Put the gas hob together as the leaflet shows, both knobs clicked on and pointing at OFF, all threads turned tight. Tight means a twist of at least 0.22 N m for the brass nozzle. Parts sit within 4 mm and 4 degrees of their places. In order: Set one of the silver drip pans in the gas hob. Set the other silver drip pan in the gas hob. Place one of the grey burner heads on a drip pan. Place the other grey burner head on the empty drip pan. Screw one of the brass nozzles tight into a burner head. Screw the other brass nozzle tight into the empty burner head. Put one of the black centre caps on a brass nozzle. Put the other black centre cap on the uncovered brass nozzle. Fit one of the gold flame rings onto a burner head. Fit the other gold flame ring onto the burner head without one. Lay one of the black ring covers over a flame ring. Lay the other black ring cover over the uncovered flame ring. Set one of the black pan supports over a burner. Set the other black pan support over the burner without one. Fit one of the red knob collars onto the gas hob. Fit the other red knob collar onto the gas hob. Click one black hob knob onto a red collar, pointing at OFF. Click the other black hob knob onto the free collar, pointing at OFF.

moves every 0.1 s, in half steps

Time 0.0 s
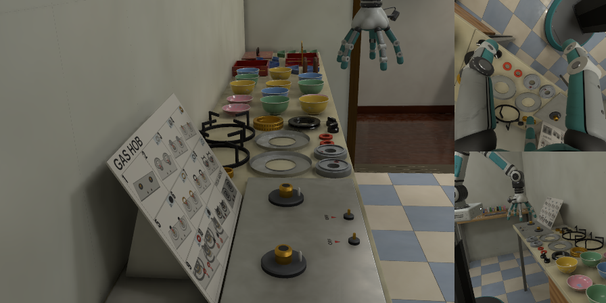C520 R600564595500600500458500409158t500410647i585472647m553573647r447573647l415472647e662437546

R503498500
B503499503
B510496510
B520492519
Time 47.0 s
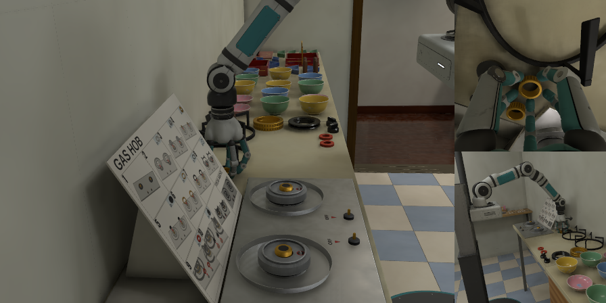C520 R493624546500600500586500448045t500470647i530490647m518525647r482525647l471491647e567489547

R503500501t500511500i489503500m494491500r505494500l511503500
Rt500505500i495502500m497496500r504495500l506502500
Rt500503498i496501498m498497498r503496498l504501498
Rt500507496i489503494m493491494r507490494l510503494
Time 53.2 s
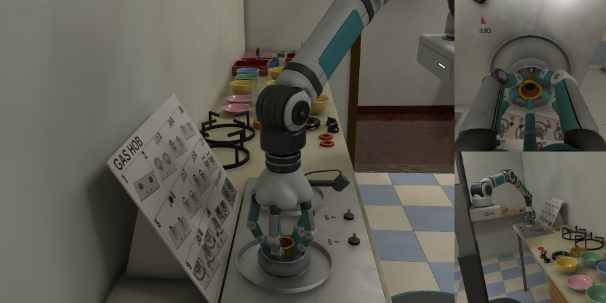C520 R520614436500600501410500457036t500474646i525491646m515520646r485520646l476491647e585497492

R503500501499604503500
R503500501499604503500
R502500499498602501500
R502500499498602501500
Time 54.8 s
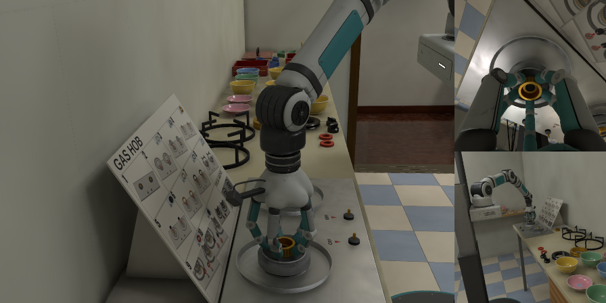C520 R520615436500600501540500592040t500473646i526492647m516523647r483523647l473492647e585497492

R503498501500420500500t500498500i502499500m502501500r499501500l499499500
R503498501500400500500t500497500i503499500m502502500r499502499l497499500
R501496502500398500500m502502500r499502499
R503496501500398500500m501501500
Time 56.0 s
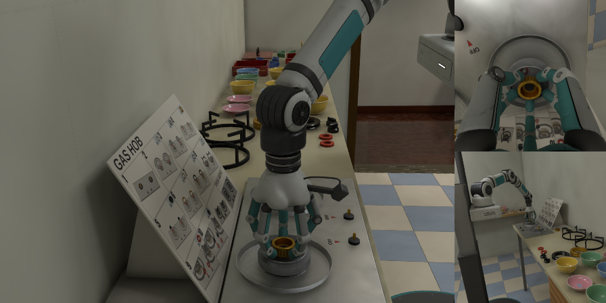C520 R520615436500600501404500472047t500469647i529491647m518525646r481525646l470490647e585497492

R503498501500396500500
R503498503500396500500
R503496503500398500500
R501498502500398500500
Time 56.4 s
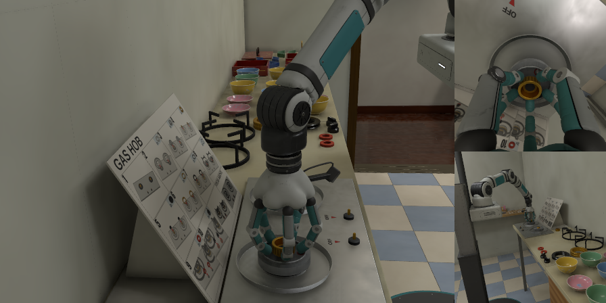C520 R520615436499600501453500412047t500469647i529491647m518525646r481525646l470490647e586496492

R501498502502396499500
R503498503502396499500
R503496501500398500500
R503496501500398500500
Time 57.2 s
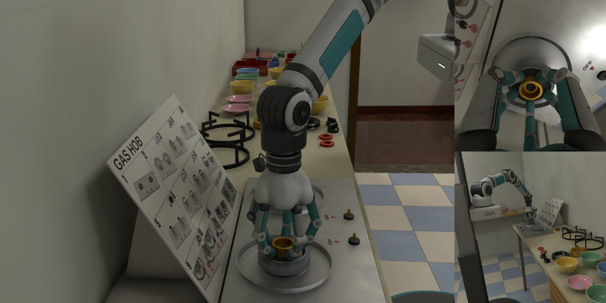C520 R520615436499600500589501454047t500469647i529491647m518525646r481525646l470490647e585496492

R503498501500396500500t500504500i496501500m498497500r502498500l504501500
R503498501502396499500t500507500i493502500m496495500r504495500l505502500
R503496501500420500500t500507500i495501500m495492500r506492500l505502500
R501496502500462500500t500505500i499500500m501500500r503496500l505502500
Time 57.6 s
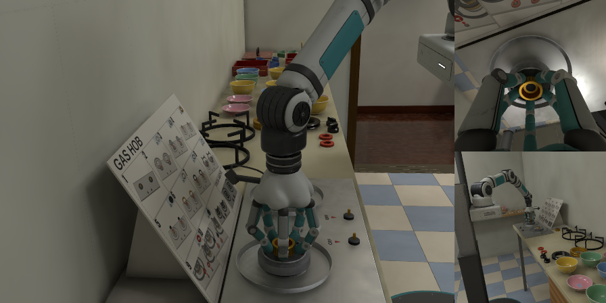C520 R520615436499600500597501524039t500473647i527492647m516523647r484522647l474492647e585496492

Rt500501499i497501499m499498499r501499499l502501499
R503498501t500506497i490503496m495492496r505493496l509503496
R503498503t500510495i485505493m490486493r509488493l513504493
hold
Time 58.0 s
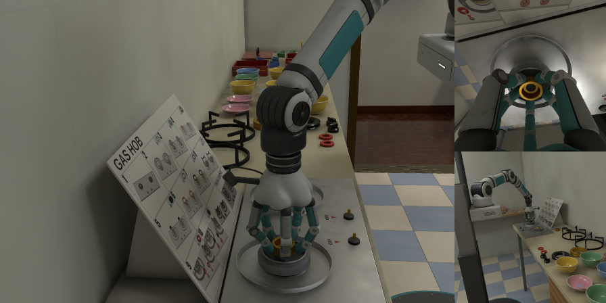C520 R520615436499600501596500528038t500474647i525492647m516522647r484522647l476492647e585496492

R503496501498524501500
R503496501498566501500
R503496501501594502500
R503496501501604502500i486505493r509488493l513504493
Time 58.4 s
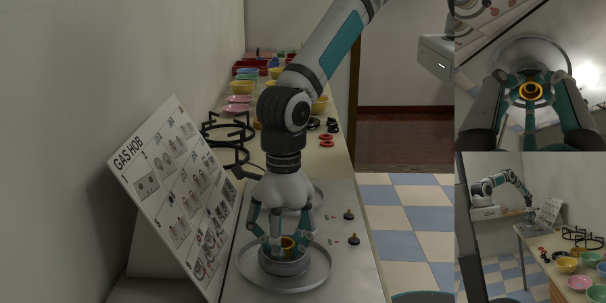C520 R520615436499600501599501486037t500474646i525492647m516522647r484521647l476492647e585496492

R503496501498604501500t500512495i483506492m489486492r511486492l516505492
R503496501498604501500t500513494i482507491m487484490r512485491l517505491
R503496501498604501500m487485490
R503496501499604503500
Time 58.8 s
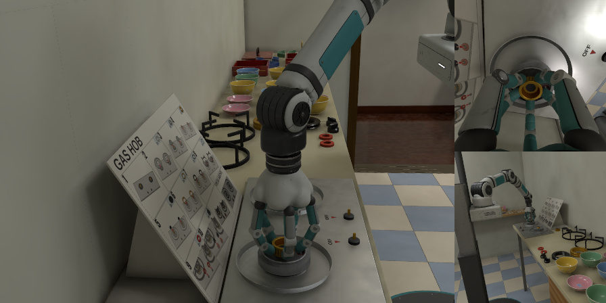C520 R520615436499600500559501419036t500475646i525491647m516521647r485521646l476492646e585496492

R503496501501604502500i482508491r511485491
R503496501500604500500
R502496499498604501500
R502496499498604501500
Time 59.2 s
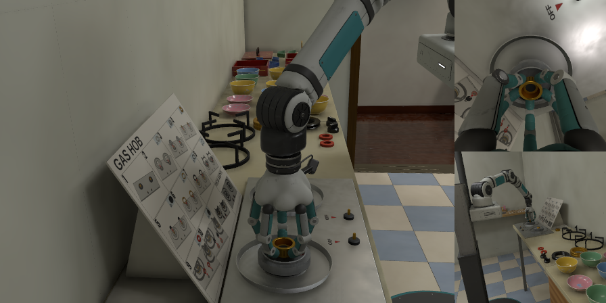C520 R520615436499600501483501401036t500474647i525492647m516521646r484521646l476492646e585497492

R502494499499604503500
R502494499499604503500
R502494499498604501500
R500494500498604501500
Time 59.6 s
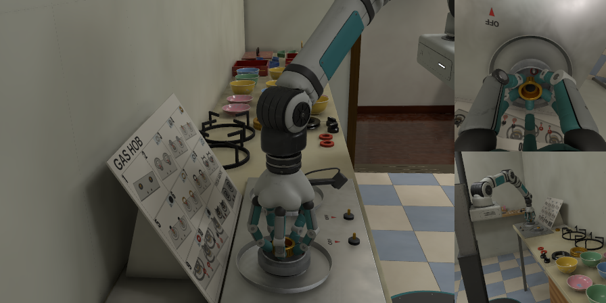C520 R520615436500600501418500443036t500474646i525492647m515522646r484521646l476491646e585497492

R500494500499604503500
R500494500499604503500
R500494500499604503500m488485491r513486491l518506491
R500494500498604501500
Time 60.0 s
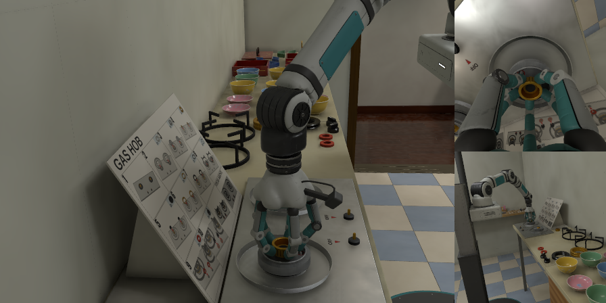C520 R520615436500600501402500519036t500475646i524492647m515522646r484521646l476491646e585497492

R500494500498604501500
R500494500499604503500
R500494500501604502500
R500494500500604500500
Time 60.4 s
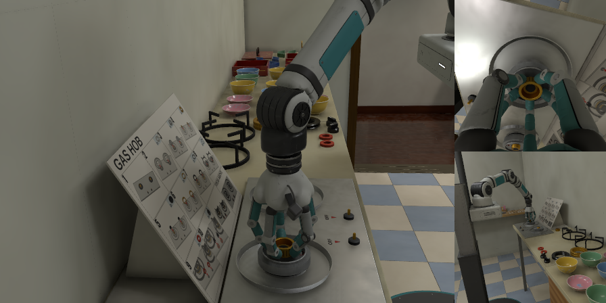C520 R520615436500600501445499583036t500475646i524492647m515522646r484521647l476492646e585497492

R501494502499604503500
R501494502499604503500
R501494502498604501500
R501494502498590501500t500508496i489505495m492490495r509490494l512504495
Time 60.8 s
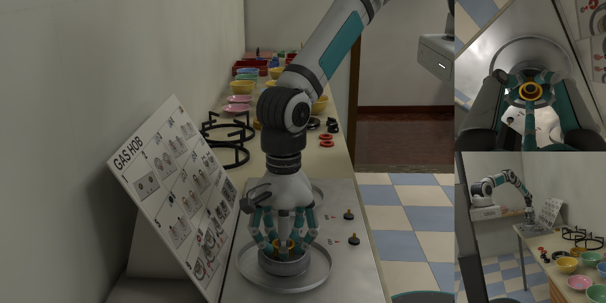C520 R520615436500600500521500598036t500475646i525492647m515522647r484521647l476492646e585496492

R501494502501550502500t500502499i497501499m498497499r502497499l503501499
Rt500499500i501500500m500501500r499500500l499500500
R501494502500498500500
R501496502500482500500t500499500m500500499r500500499
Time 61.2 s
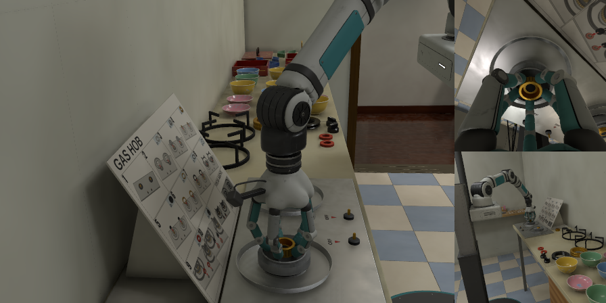C520 R520615436499600500541500591040t500473647i526492647m516524647r482523647l474492647e585496492

R503498503500444500500i501500499m501500499r500500499l500499499
R503498503500410500500t500496500i504499500m503503500r500503499l497499499
R503498503500398500500i504498500m503503500r499503500
R503498501502398499500m502502500r499503500l497499500
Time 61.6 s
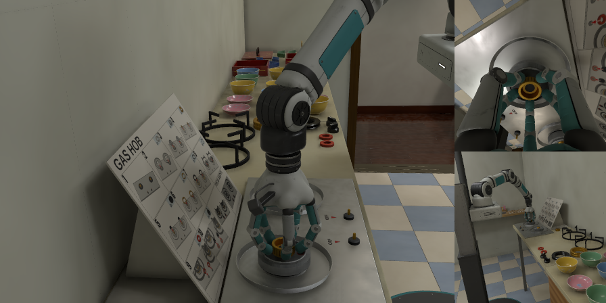C520 R520615436499600500484500599045t500470647i529491647m518526647r481525647l471490646e585496492

R503498501502398499500r499501500
R503498501500396500500t500499500m500499500l499500500
R503496503499396498500r501500500
R503496503502396499500
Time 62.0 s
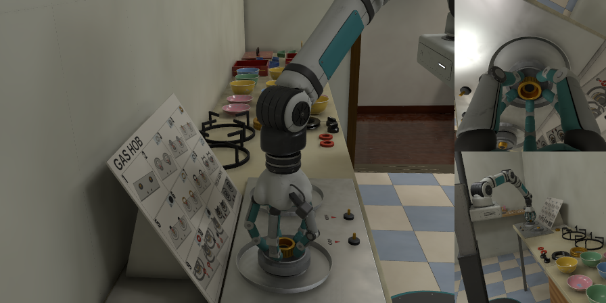C520 R520615436500600500419499558048t500469647i530490647m519526647r481526647l470490646e585496492

R503498503500398500500
R503498501500398500500
R501496502500396500500
R503496501502396499500
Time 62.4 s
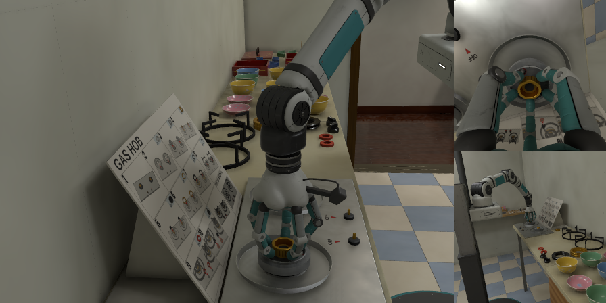C520 R520615436499600500401499483047t500469647i530490647m518526647r482526647l470490646e585496492

R503498501502398499500
R503498501500398500500
R503498503500396500500
R503496503502396499500
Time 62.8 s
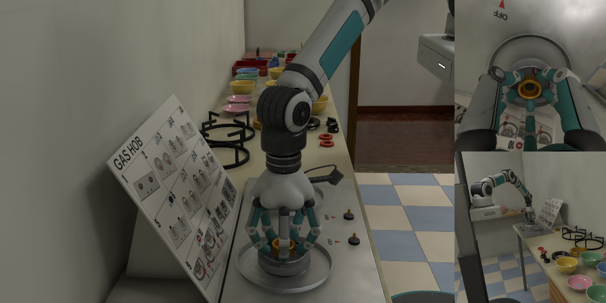C520 R520615436499600501443500418047t500469647i530490647m518526647r482526647l470490646e585496492

R503496501502398499500
R503498501500398500500
R503498503500396500500
R501496504500396500500
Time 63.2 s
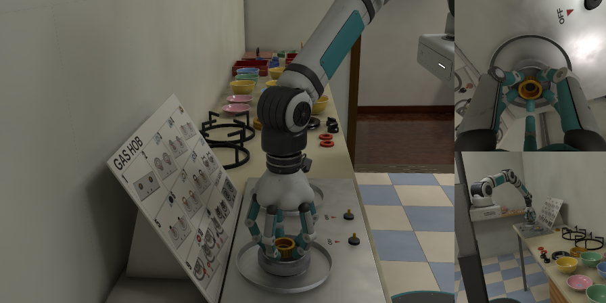C520 R520615436499600501518501402047t500469647i530490647m518526647r482526647l470490646e586496492

R501496502502398499500
R503498501502398499500
R504498500500396500500
R503496501500396500500
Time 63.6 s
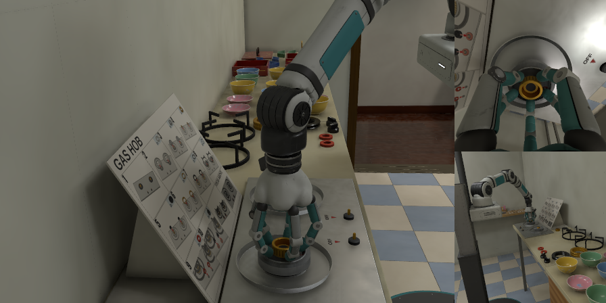C520 R520615436499600501583501444047t500469647i530490647m518526647r482526647l470490646e586496492

R501496502500398500500t500502500i498501500m499498500r501498500l501500500
R503498503500398500500t500505500i495502500m497496500r503495500l505502500
R503498503500402500500t500508500i492503500m495493500r505493500l508503500
R503498501500436500500t500505500i495502500m497496500r503496500l509503500
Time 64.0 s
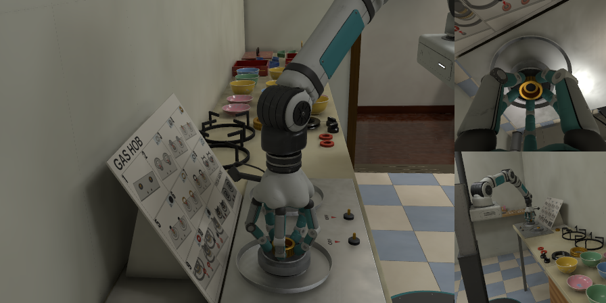C520 R520615436499600500598501518040t500473647i527492647m516523647r484523647l473491647e586496492

R503498501500476500500t500501500i499500500m500500499r500499500l505501500
Rt500504498i494501497m497494497r504495497l503501498
Rt500509496i487504494m492488494r508489494l510503495
R501498502500506500500t500511495i484504492m491486493r510488493l512504493
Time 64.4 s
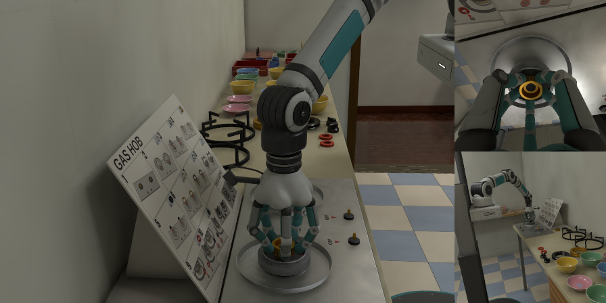C520 R520615436499600500596501528038t500474647i526492647m516523647r484521647l476492647e586496492

R501496502500540500500
R501496502500580500500i485505493m491486493r509488493l512504494
R503496501498600501500i484506493r509487493l513504494
R503496501499604503500t500512494i482507491m489484491r510485491l515504492
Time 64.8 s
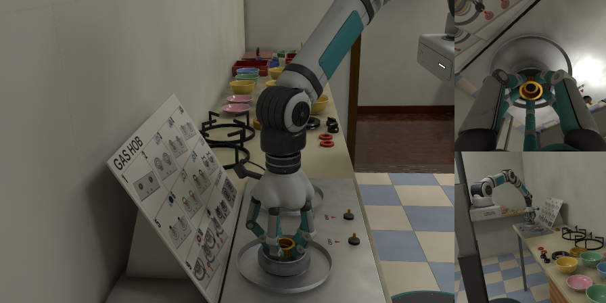C520 R520615436499600500597501478037t500475646i525492647m516522647r485521647l476493646e585496492

R503496501501604502500t500513493i481507490m488483490r511484490l516505491
R503496501500604500500t500513494r511484491
R503496501498604501500r511485491l516505492
R503496501499604503500i481508490
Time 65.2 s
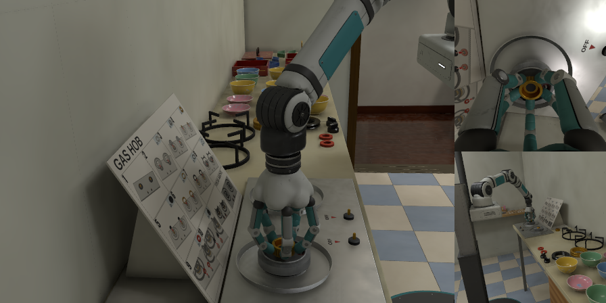C520 R520615436499600501552501415036t500475646i525492647m515522647r485521646l476492646e585496492

R503496501499604503500
R503496501498604501500
R503496501498604501500
R502496499498604501500
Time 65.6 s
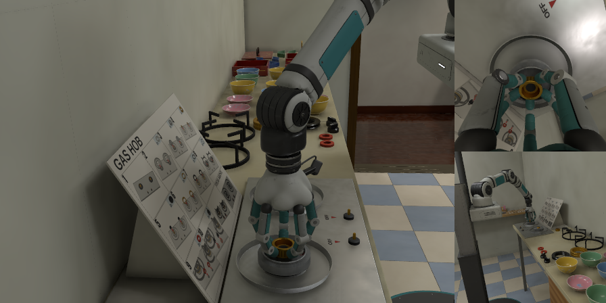C520 R520615436499600501475501403036t500475646i525492647m515522646r485520646l476492646e585496492

R502496499498604501500
R502494499501604502500
R502494499501604502500m490483491r512486491
R502496499498604501500
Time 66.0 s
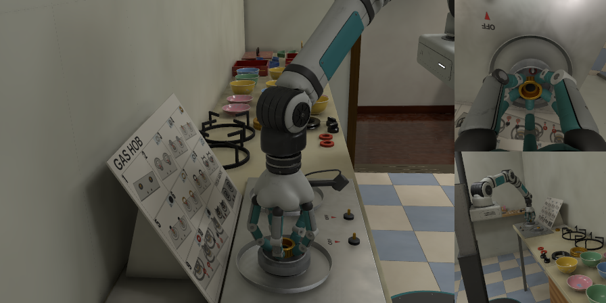C520 R520615436500600502414500450036t500474647i525492647m515522646r484520646l476492646e585497492

R500494500498604501500
R500494500499604503500
R500494500499604503500
R500494500499604503500
